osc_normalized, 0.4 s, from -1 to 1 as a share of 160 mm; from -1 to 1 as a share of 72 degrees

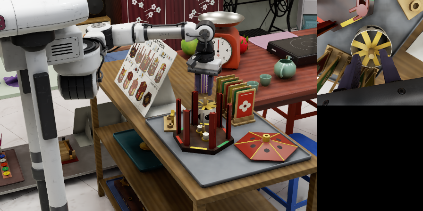R 727 171 126, 0 0 -100, -68 73 0, 32. Base. Camera -50 -1342 894, 33 84 -44, 93 -38 -2

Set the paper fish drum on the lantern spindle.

[0.050, 0.049, -0.176, 0.000, 0.000, 0.000, 0.41, 0.000, 0.000, 0.000]
